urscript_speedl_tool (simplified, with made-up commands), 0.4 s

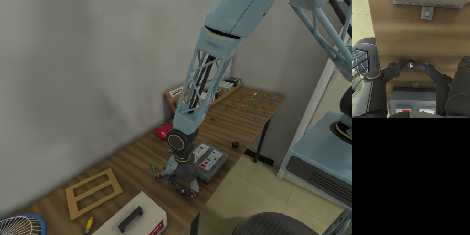R 16 607 427, 0 100 0, -76 0 65, 31, tips 0 -29 175, 30 122 159, 0 26 178, -30 124 157. Camera 1431, -1 53 85, 100 2 0

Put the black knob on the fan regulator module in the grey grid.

speedl(in_tool([0.000, -0.001, 0.002, 0.00, 0.00, 0.00]), a=5)
rq_move(215)
set_thumb([0.000, 0.010, 0.000])
set_index([0.000, 0.000, 0.000])
set_middle([0.000, -0.008, 0.001])
set_ring([0.000, 0.003, -0.002])
